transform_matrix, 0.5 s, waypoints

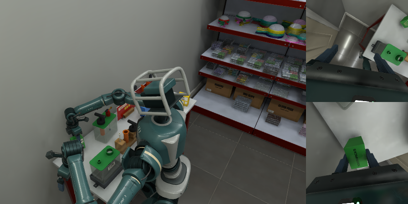R 579 9 113, 0 0 -100, -89 45 0, 49. L 324 361 323, 26 0 -97, 1 -100 0, 110. Base. Camera -184 790 1170, 25 -76 -60, -94 -33 3
right matrix: -0.453 -0.891 0.002 0.579 -0.891 0.453 0.002 0.009 -0.003 -0.001 -1.000 0.113; gripper: 0.049
left matrix: 0.967 0.014 0.256 0.324 0.014 -1.000 0.004 0.361 0.256 0.000 -0.967 0.323; gripper: 0.110
base: 0.000 0.000 0.000

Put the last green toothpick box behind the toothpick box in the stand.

right matrix: -0.452 -0.892 -0.001 0.559 -0.892 0.452 0.002 0.012 -0.002 0.002 -1.000 0.279; gripper: 0.045
